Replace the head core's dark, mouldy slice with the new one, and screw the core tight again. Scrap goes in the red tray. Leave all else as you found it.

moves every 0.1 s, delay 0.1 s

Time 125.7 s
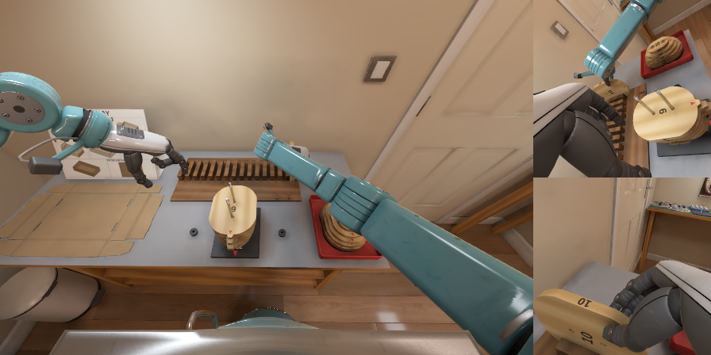C549 R524619376500583556600500499013t516530624i524557625m506559625e542572292 L438577316500600500413500451043t516493625i515413626m506457574e366544257 E500549

Rt501518495i499494498m499491497
R500499500t502522492i498490496m499489495
R500494500
R500488500m499488494
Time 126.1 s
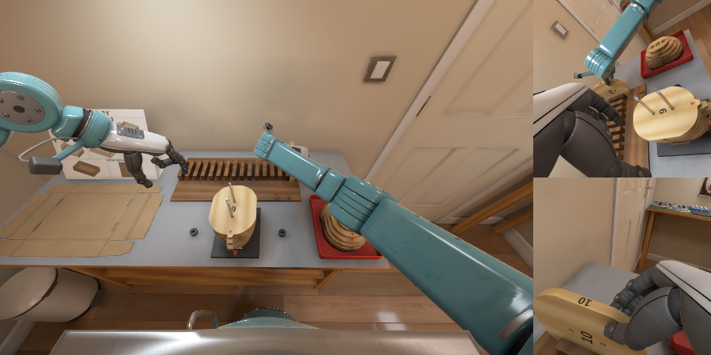C549 R524619376501583556600500499009t516534624i524558625m506558626e542572292 L438577316500600500413500451043t516493625i515413626m506457574e366544257 E500549

R500481500e509492505
R500476500t502520493e512487508
R500472499501500501500e514484510
R499470497501500503500e516485509
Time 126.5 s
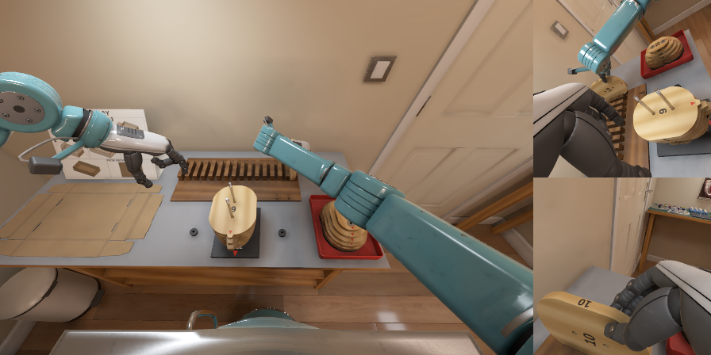C549 R524610376500583556600500499009t515534624i523557625m506557625e546568295 L438577316500600500413500451043t516493625i515413626m506457574e366544257 E500549

R496471493500500510500e522489507
R494474487500500516500e527497503
R494479484500499520500
R493483482500499522500
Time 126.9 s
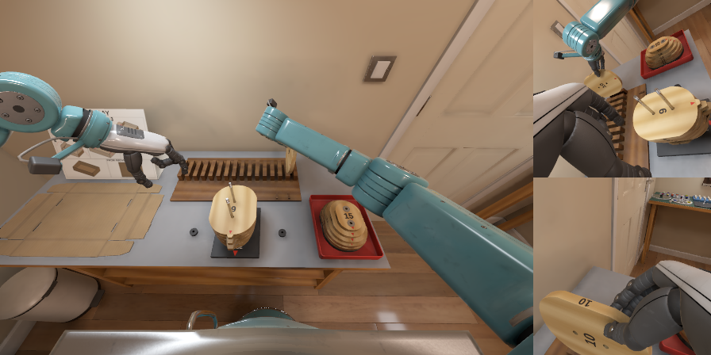C549 R522598372487581557599516500009t516533624i523557625m506556625e557566296 L438576316500600500413500451043t516493625i515413626m506457574e366544257 E500549

R493486482500500523500
R492487482501500523500
R493487482501500523500
R492487481500500523500
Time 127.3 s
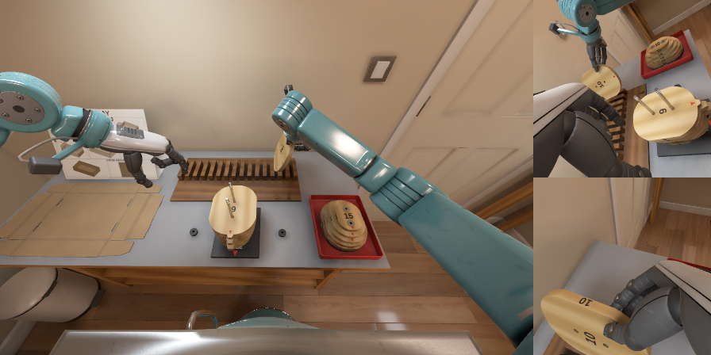C549 R518592364460572557588548500009t516533624i523557625m506556625e566573293 L438577316500600500413500451043t516493625i515413626m506457574e366544257 E500549

R491488481500500523500
R491489480500500523500t500521492m500490496
R490490479501499523500
R489492477501499523500
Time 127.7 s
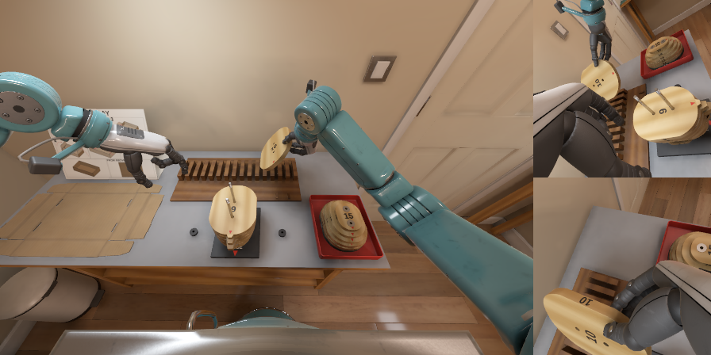C549 R513586356439554558567574501009t516533624i523557625m507556625e570581287 L438577316500600500413500451043t516493625i515413626m506457574e366544257 E500549

R487494475500500524500
R485495473500500524500
R483498470501499523500
R481502466501499522500
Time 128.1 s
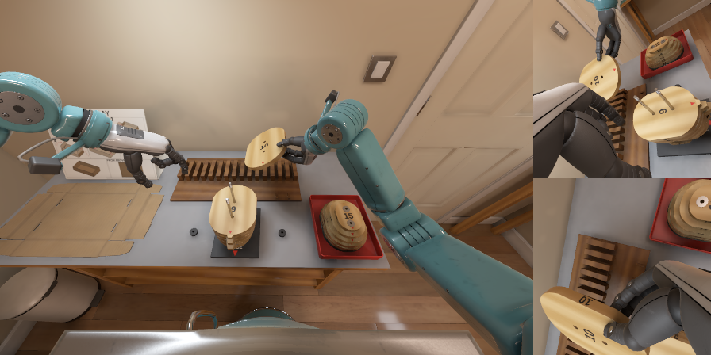C549 R507583345424530558538593502009t516533624i523557625m507556625e571593276 L438577316500600500413500451043t516493625i515413626m506457574e366544257 E500549

R479506462500500522500
R478509460500500520500
R478511461501499516500
R479511464501499513500e488522456
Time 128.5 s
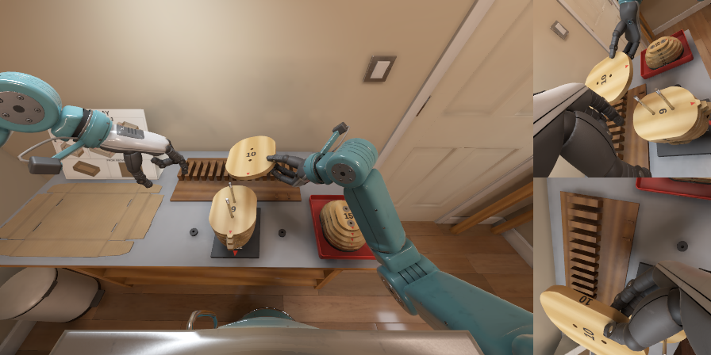C549 R499584331419508558512599502009t516533624i523557625m507556625e569603263 L438577316500600500413500451043t516493625i515413626m506457574e366544257 E500549

R481510467500500509500e486517460
R483508471500500506500e487512467
R486507476e491508474
R488507480500499502500e492506478
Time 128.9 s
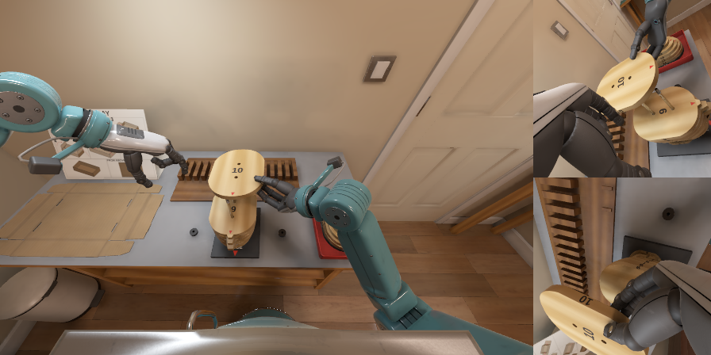C549 R490588316418496558497600503009t516533624i523557625m507556625e563611244 L438577316500600500413500451043t516493625i515413626m506457574e366544257 E500549

R490506483e494504483
R492504487
R495502493i499492497
R499500498
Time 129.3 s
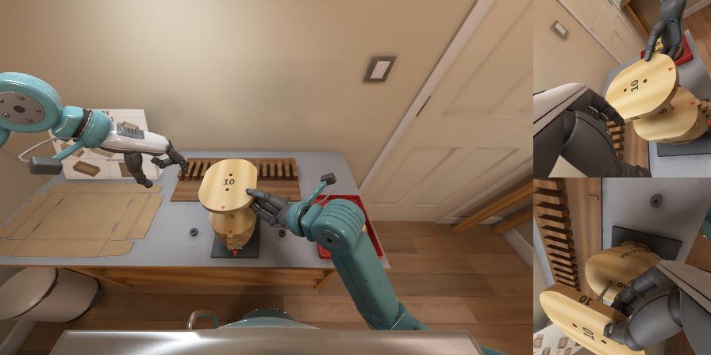C549 R486590310418495557496600503009t516533624i523557625m507556625e561612239 L438577316500600500413500451043t516493625i515413626m506457574e366544257 E500549

hold
hold
R500500500501500500500
R499503499503500501500m498489494
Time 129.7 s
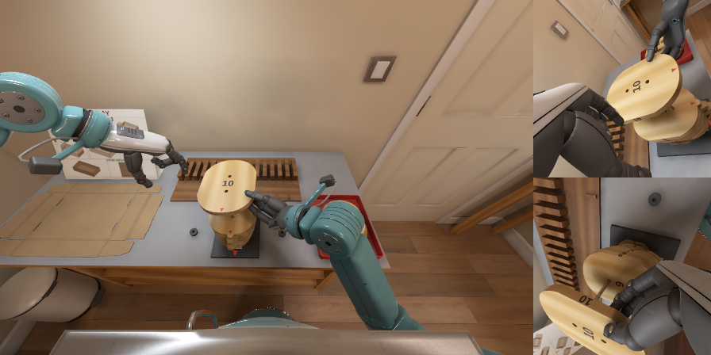C549 R486590309418495557496600503009t516533624i524557625m507556625e561612239 L438577316500600500413500451043t516493625i515413626m506457574e366544257 E500549

R499505498505500501500
R499506498506499501500
R500506499
R500506500501500501500
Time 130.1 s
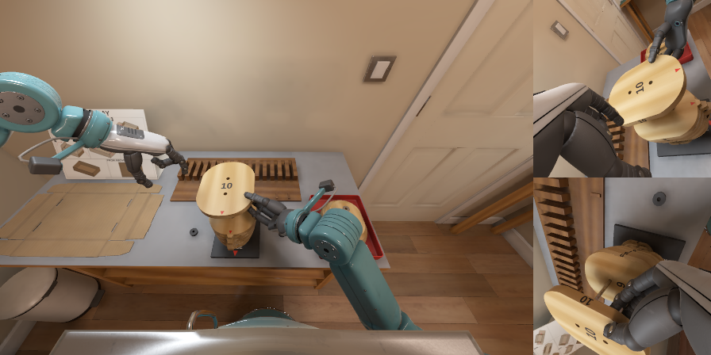C549 R485592309418491556495599509009t516533624i524557625m505556624e563613234 L438577316500600500413500451043t516493625i515413626m506457574e366544257 E500549

R500505500
R500505500
R500505500
R500505500
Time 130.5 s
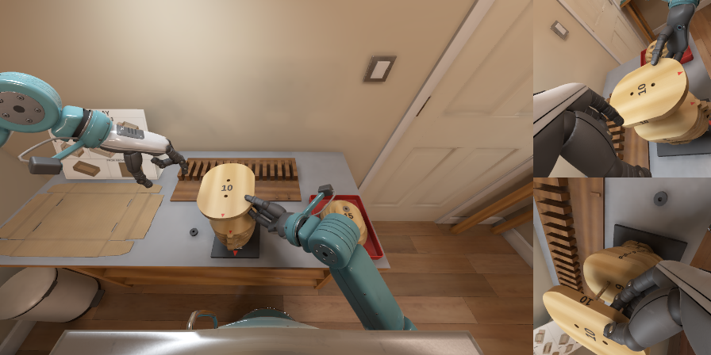C549 R486594309418490556494599509009t516533624i524557625m505556624e564613233 L438577316500600500413500451043t516493625i515413626m506457574e366544257 E500549

R500506499501500501500
R501507499502500501500
R501507499502500501500
R501507500501500501500
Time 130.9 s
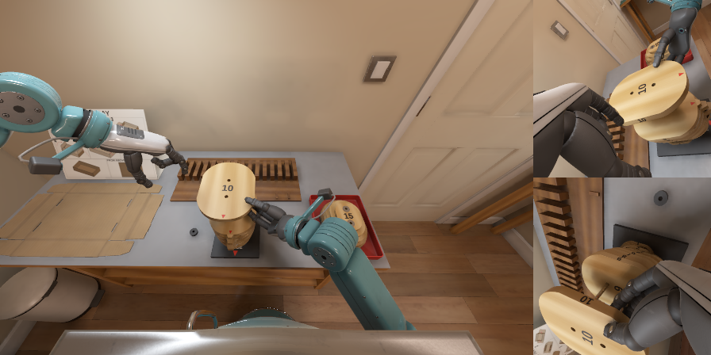C549 R486597309418488556493599511008t516533624i524558625m505556625e565613231 L438577316500600500413500451043t516493625i515413626m506457574e366544257 E500549

R500506500501500502500
R500505500
R501505499
R501506500
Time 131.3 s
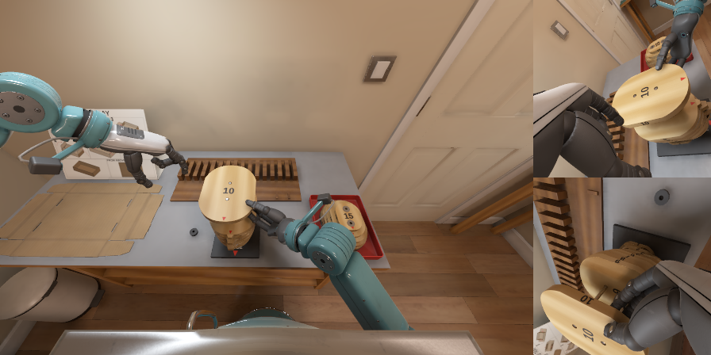C549 R486599309418486556491599512009t516533624i524558625m505556625e566613228 L438577316500600500413500451043t516493625i515413626m506457574e366544257 E500549

R501506500
R501504500t499521492
hold
R501501499
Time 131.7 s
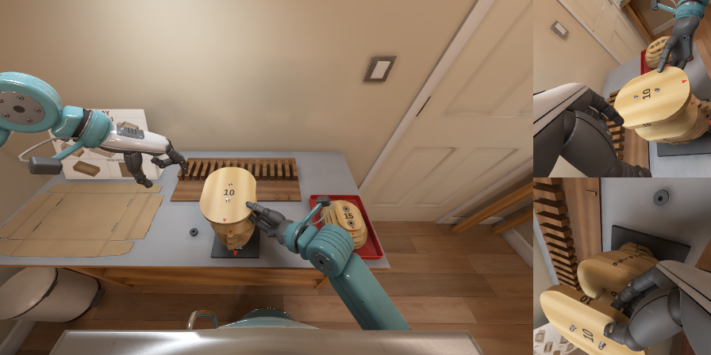C549 R486601309418486556491599512009t516533624i524558625m505556625e567613227 L438577316500600500413500451043t516493625i515413626m506457574e366544257 E500549

hold
Rt499519494i499492498m500490496
Rt500509498i499497499m500495498
Rt500500499i500501500m500500499
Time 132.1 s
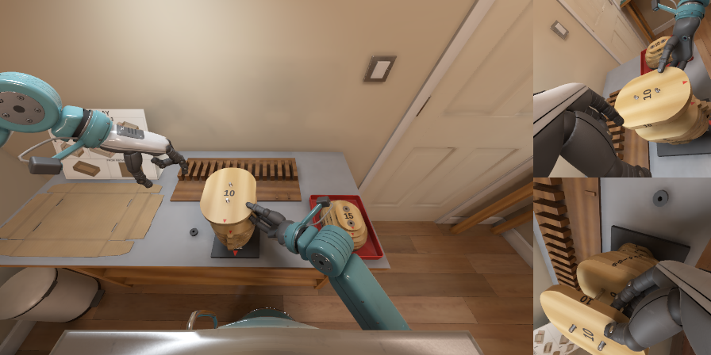C549 R486602309418486556491599512009t515533624i524557625m505556625e567613227 L438577316500600500413500451043t516493625i515413626m506457574e366544257 E500549

Rt500499500m500501500
Ri500502500m500502500
Rt500499500i500502500m500502500
Ri500502500
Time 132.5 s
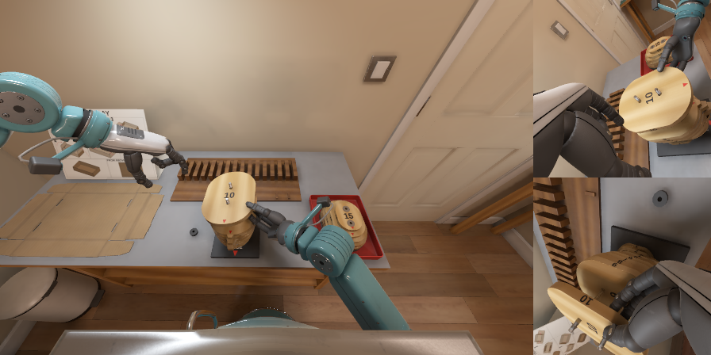C549 R486602308418486556491599512014t515530625i524560625m505559625e567613227 L438577316500600500413500451043t516493625i515413626m506457574e366544257 E500549

Ri500502500m500501500
Ri500501500
R500502501499500498500
R499504501497500497500
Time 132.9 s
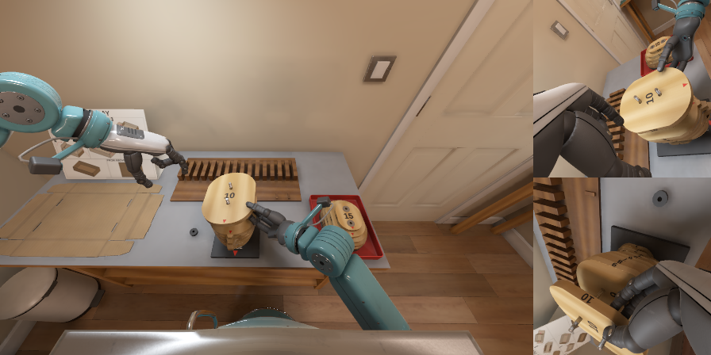C549 R486602308418486556491599512016t515530625i524562625m505560625e567613227 L438577316500600500413500451043t516493625i515413626m506457574e366544257 E500549

R499506501i500499500
R500507500499500499500e503499502
R500508500
R500507500m500501500
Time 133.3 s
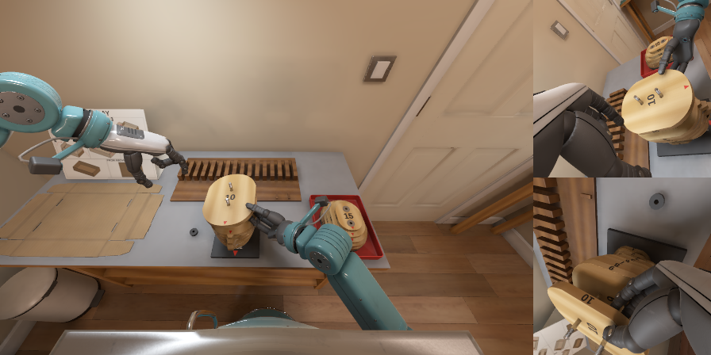C549 R486604309418490556494599510016t515530624i524561625m505560625e567613228 L438577316500600500413500451043t516493625i515413626m506457574e366544257 E500549

R500507500
R500507500
R503510497e501500491
R508512494e500500483
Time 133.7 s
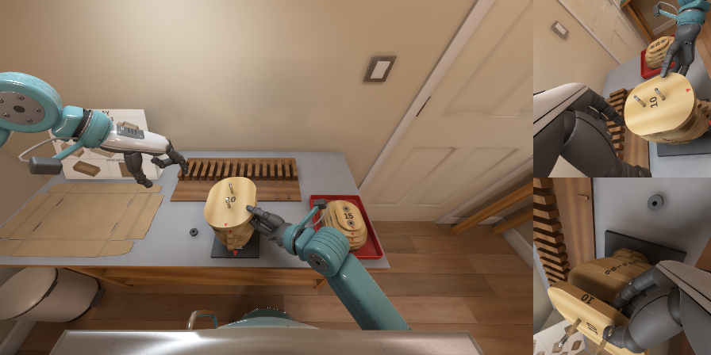C549 R486608309418490556494599510016t515530624i524561625m505561625e568613226 L438577316500600500413500451043t516493625i515413626m506457574e366544257 E500549

R511515493e504498480
R511517492e505497480
R511517492m500501500e503497479
R511515492e500498479
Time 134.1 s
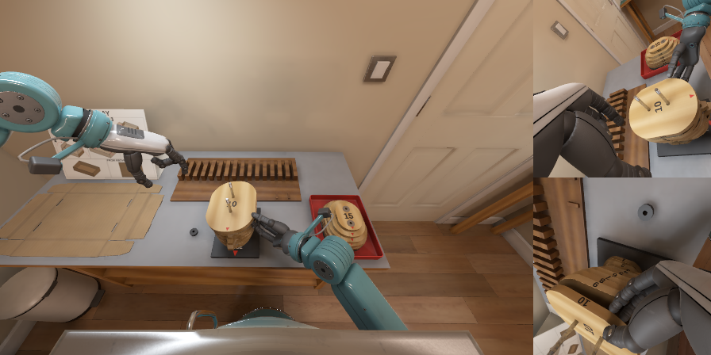C549 R490614306418490556494599510016t515530624i524561625m505562625e569612217 L438577316500600500413500451043t516493625i515413626m506457574e366544257 E500549

R508509495e499498485
R504504498i500501500
Rm501501500
Ri500502500
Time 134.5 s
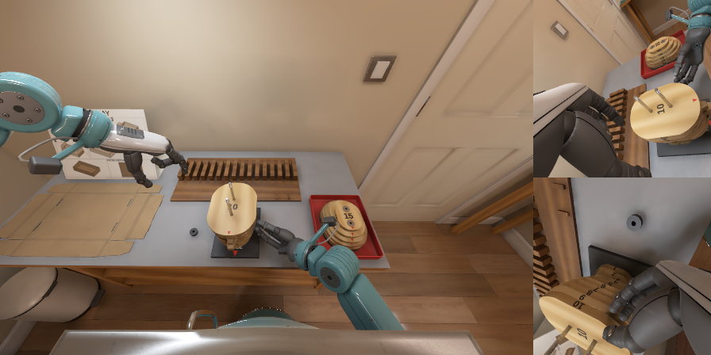C549 R493618304418490556494599510017t515530624i524562625m505562625e569611213 L438577316500600500413500451043t516493625i515413626m506457574e366544257 E500549

Rm501501500
R510499499500500499500t500494500i500507500m500506500
R523499497501499498500t500489500i500512500m500512500
R529498498503495495500t500489500i500511500m500511500
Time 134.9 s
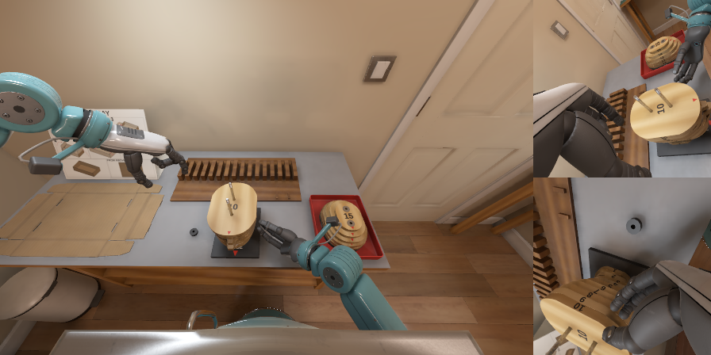C549 R497617303418491556496599510029t515525625i524569625m506569625e573610212 L438577316500600500413500451043t516493625i515413626m506457574e366544257 E500549

R526494502507491490500
R521492506509489486500 L500500500
R517491507510488485500
R514491507510488486500
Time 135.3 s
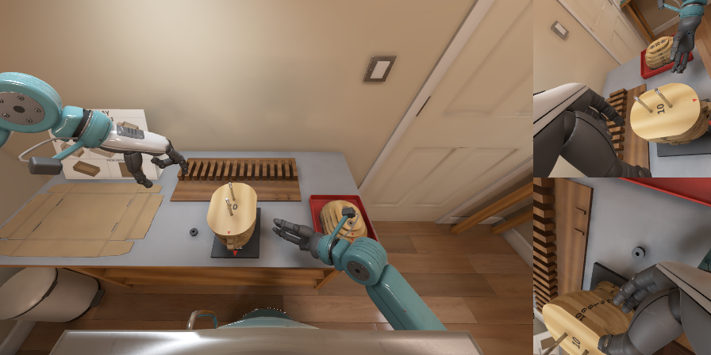C549 R506615304409501542511597522042t515518625i524575625m506575625e587607220 L438577316500600500413500451043t516493625i515413626m506457574e366544257 E500549

R513492506509488487500
R511494506508490488500
R509494505507492490500
R506496502504495494500
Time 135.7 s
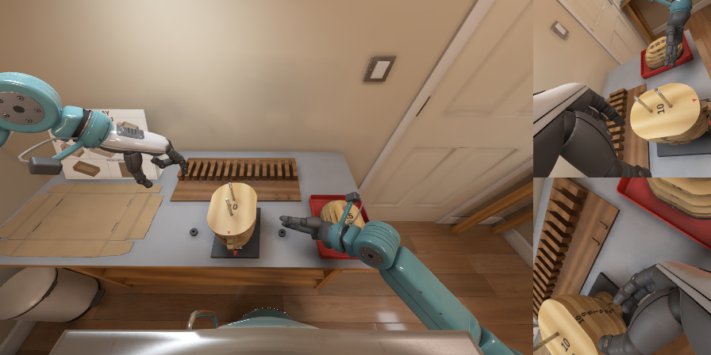C549 R511612306405513529523590536042t515518625i524575625m506575625e594603228 L438577316500600500413500451043t516493625i515413626m506457574e366544257 E500549

hold
R500500500
R500500500500500500500
hold
R500500500t500498500i500503501m500499499
Rt500491501i498511502m499486492
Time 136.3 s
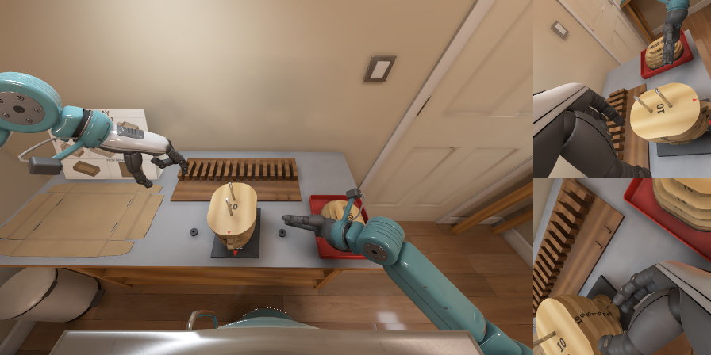C549 R512612306405514528524590537043t515518625i524575625m506575625e596602229 L438577316500600500413500451043t516493625i515413626m506457574e366544257 E500549

Rt500480501i495521501m499472474
Rt500475499i494523498m500472462
Rt500479497i494518496m501486464
hold
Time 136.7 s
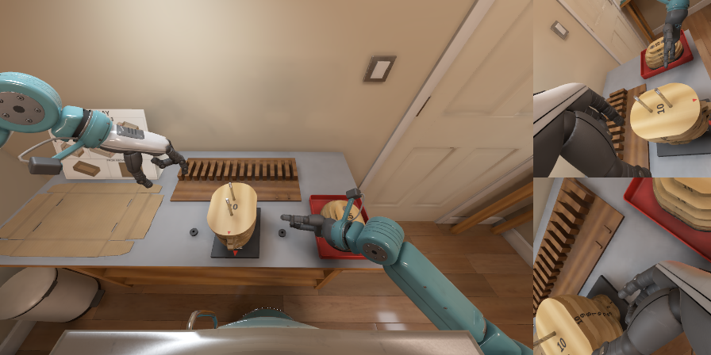C549 R512612306405514528524590537062t515495625i518599626m506545592e596602229 L438577316500600500413500451043t516493625i515413626m506457574e366544257 E500549

Ri498504499m500498491
Rm500499494
hold
R501500501500500499500t500508502i499492502 L502500500
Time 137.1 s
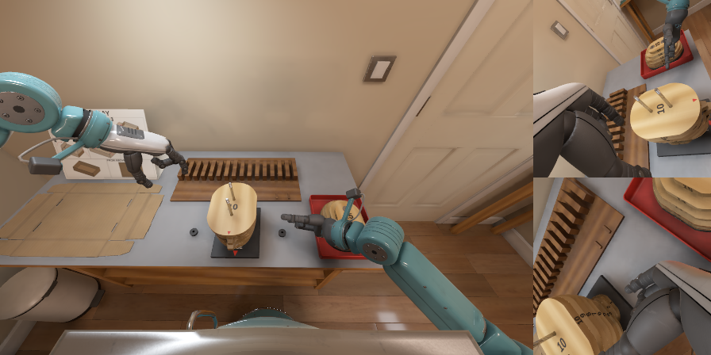C549 R512612306405514528524590537072t515488623i516606624m506544576e595602229 L438577316500600500413500451043t516493625i515413626m506457574e366544257 E500549

R507499502502498497500t500513502i499488502e510493506 L511500501500497499500
R514499504504495494500t500516501i499489501e517488509 L523501501499493498500
R521498507506492491500t500511500i500489500 L534501502499490497500
R525497508508490488500t500509500i500490500 L541501503499487497500
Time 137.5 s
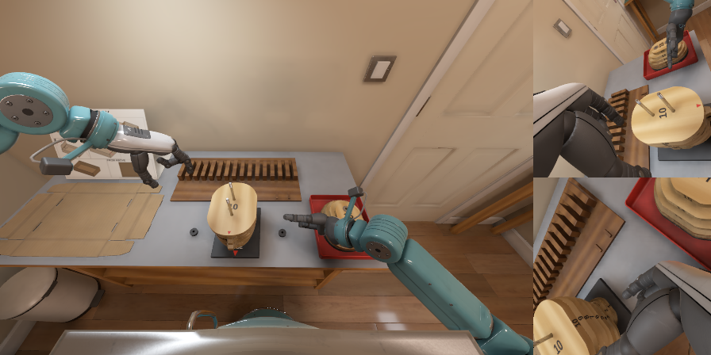C549 R514612307405518525527587541054t515500625i515594626m506544574e599600231 L443577316502600499416501447043t516493625i515413626m506457574e368545260 E500549

R528496509509489486500t500504500i500495500 L547502503498485496500e522505534
R531496510510488485500t501520499i501482499m501500498 L553502503498484496500e527505539
R533496510510487485500t500503500i500498500m501500500 L556502503498483495500
R534496510510487485500t501514498i501486498m500500499 L556502502498482495500
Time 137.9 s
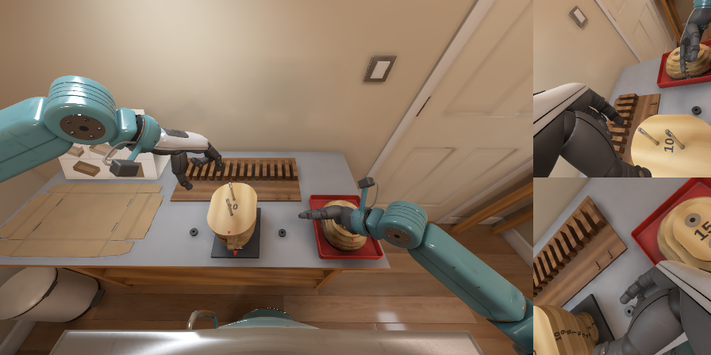C549 R528611310408537512536573558030t515516625i515578626m506544573e612587237 L466577317508600497430503428043t516493625i515413626m506457574e381548278 E500549

R533496510510487484500t500493500i500506500m500500501 L555502502498482495500
R532496509511487484500i500506500 L555503503498482495500
R532497509511487484500 L555507503498483495500
R533497509510487484500 L555511503498483495500
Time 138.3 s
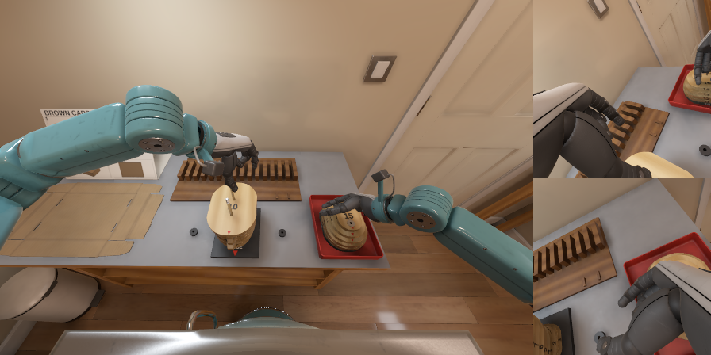C549 R542610314417556502538554575036t515512625i515582625m506544574e620576238 L489579318515599497452505413043t516493625i515413626m506457574e402552293 E500549

R533497509510487484500 L552519502498484495500
R532497509511487485500 L549526502498485496500e552516512
R533500508510487485500 L545533503499487496500e547518505
R534503507510487484500 L541537503499488496500e542522500
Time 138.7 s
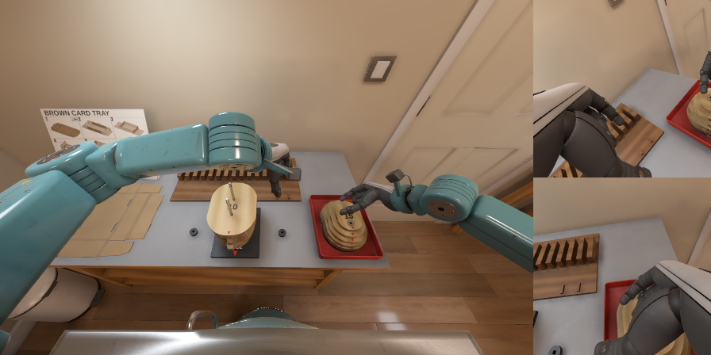C549 R557610317432574497532533589038t515510625i515583625m506544574e626566237 L511587319522598498473504404043t516493625i515413626m506457574e424559299 E500549

R535507505510487484500 L537543502499489497500e538525495
R536512504511487484500 L534546502499490497500e535526492
R539517502511488485500 L532546502499491497500e534525489
R539522500510488486500 L531547502499491497500e534524486
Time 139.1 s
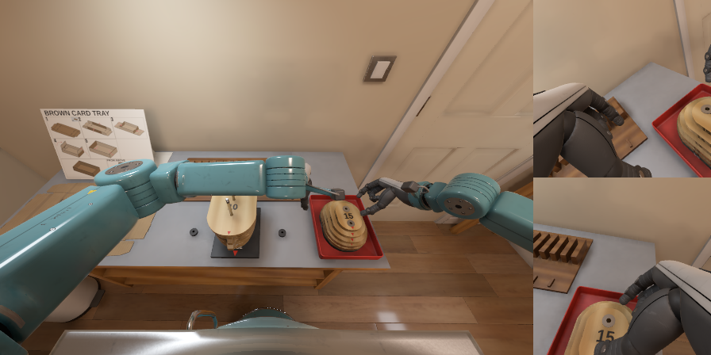C549 R573614320452588499520512597038t515510625i515583625m506544574e629556234 L527605320526596500488503401043t516493625i515413626m506457574e440569296 E500549

R535526500509489486500 L530547503499491498500e533522484
R529530500507491488500 L527546502499493498500e531520483
R517532500505494492500 L520543502500495498500e523517485
R506531500503497496500 L513538501
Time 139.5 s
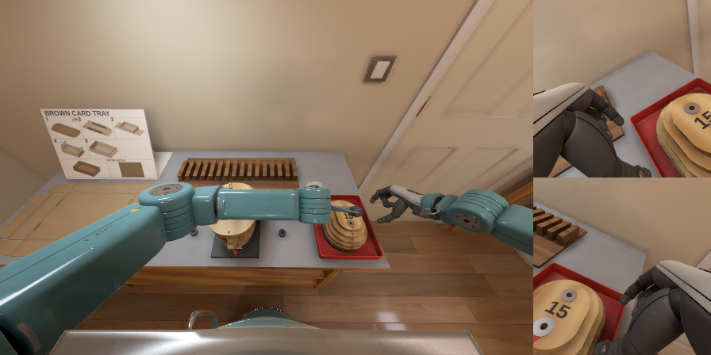C549 R587626320469595503506498600038t515510625i515583625m506544574e629556232 L540624321529596501500502400043t516493625i515413626m506457574e453577289 E500549

R498526500 L507532500
R496520500 L504524500
R497511500 L502514500
hold
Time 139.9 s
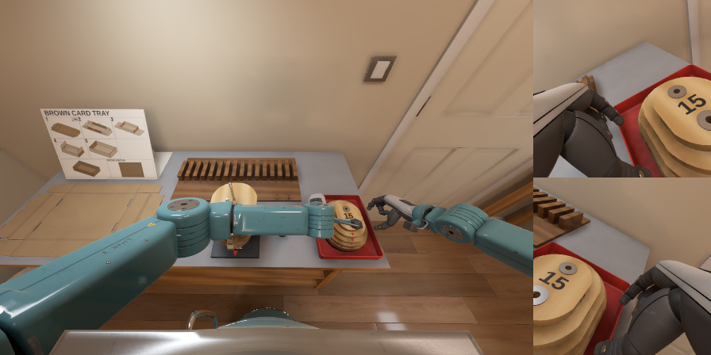C549 R587636320471595505504497600038t515510625i515583625m506544574e627563232 L543636321529596502501502400043t516493625i515413626m506457574e457581286 E500549

R500500500
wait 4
L500499500
hold
hold
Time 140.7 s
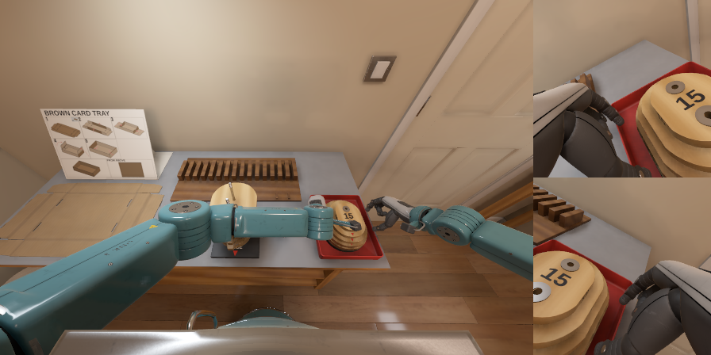C549 R587636320471595505504496600038t515510625i515583625m506544574e627563232 L543636321530595502501502400043t516493625i515413626m506457574e457581286 E500549

hold
R498505500499500500500 L502505499
R495511500 L504510498
R496516500 L504516498500501500500e506511489
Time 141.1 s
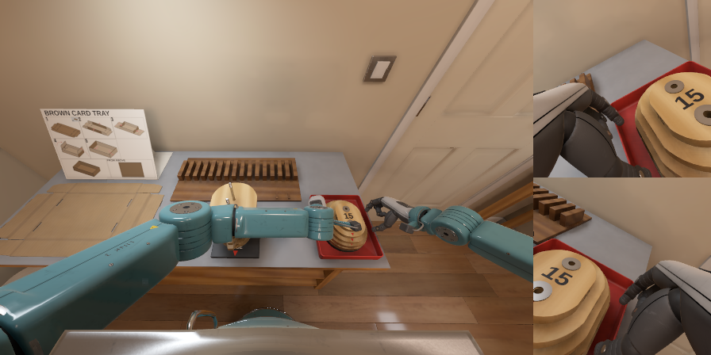C549 R586639320471596504504497600038t515510625i515583625m506544574e626565232 L544638320530595502501502400043t516493625i515413626m506457574e458582285 E500549

R499518500 L502518500e504512488
R499516500 L501516500
R498511500 L502511500
R496506500 L503506500
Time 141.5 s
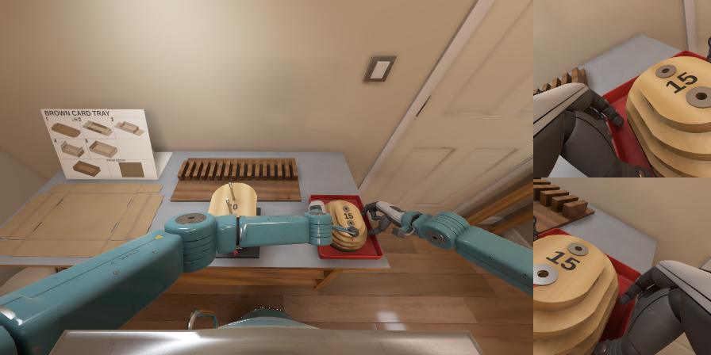C549 R585645320471596504504497600038t515510625i515583625m506544574e624570232 L545645320530596502500502400043t516493625i515413626m506457574e460586281 E500549

R495502500 L505502500
R495501499 L505500500
R495501499 L505500499
R494501499t503500500 L506500498m500500499
